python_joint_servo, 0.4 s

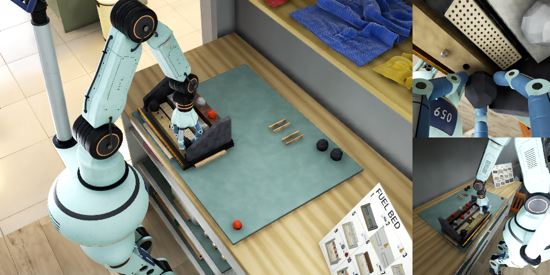R joints -9 20 136 -13 29 96, 291 21 81, -14 -12 -98, 25 -96 8, 39, tips 0 -28 146, 24 13 146, -24 14 146. Torso joints 309. Base. Camera -273 -1142 1436, 34 61 -72, 85 -53 -5
arm.servo_j([-0.149, 0.341, 2.371, -0.230, 0.502, 1.680])
arm.gripper.move(0.039)
arm.move_thumb(0.000, -0.028, 0.146)
arm.move_index(0.024, 0.013, 0.146)
arm.move_middle(-0.024, 0.014, 0.146)
torso.move(0.309)
base.move(0.000, 0.000, 0.000)

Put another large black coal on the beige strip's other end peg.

arm.servo_j([-0.149, 0.361, 2.371, -0.240, 0.482, 1.690])
arm.gripper.move(0.025)
arm.move_thumb(0.000, -0.021, 0.144)
arm.move_index(0.014, 0.008, 0.143)
arm.move_middle(-0.015, 0.009, 0.142)
